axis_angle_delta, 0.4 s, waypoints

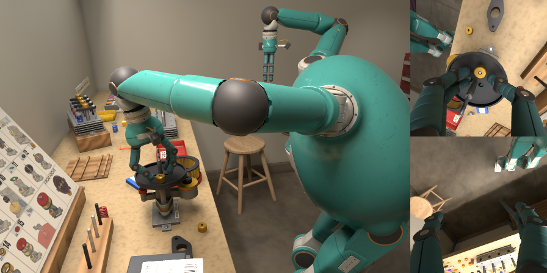R 248 -400 1081, 0 0 -100, 0 100 0, 126, tips 0 -75 146, 12 74 147, -12 74 147. L 454 350 997, -14 -14 -98, 71 67 -20, 30, tips 0 24 145, 12 -23 146, -12 -23 146. Base. Camera 125 1020 1374, 27 -89 -37, -96 -26 -6

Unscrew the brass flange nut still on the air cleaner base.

right position: -0.1 -0.1 0.0
left position: -1.3 -0.9 0.0; rotation: -0.20 0.97 -0.13 0.3; gripper: 3.0; thumb: 0.0 0.0 0.1; index: 0.0 0.0 0.0; middle: 0.0 -0.1 0.0
base: 0.0 0.0 -0.1
